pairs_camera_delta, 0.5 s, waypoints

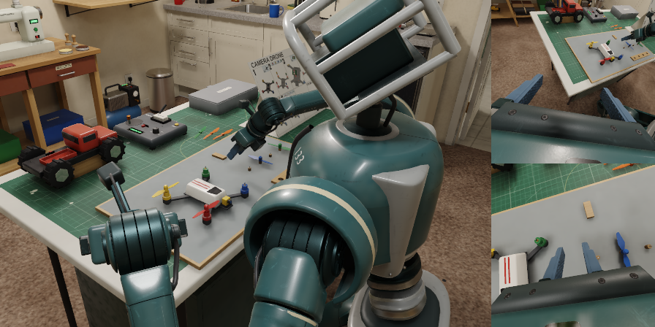R -30 -33 1261, -48 52 71, 62 -37 69, 34. L -171 110 634, -28 14 95, 94 -14 30, 110. Base. Camera 674, 1 -87 -48

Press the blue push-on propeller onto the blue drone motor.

R: position x=+82 y=-14 z=+69 rotation rx=-0.4 ry=+26.5 rz=+13.8 | L: position x=+0 y=+0 z=+0 | base forward=+0 left=+0 turn_left=+0.0
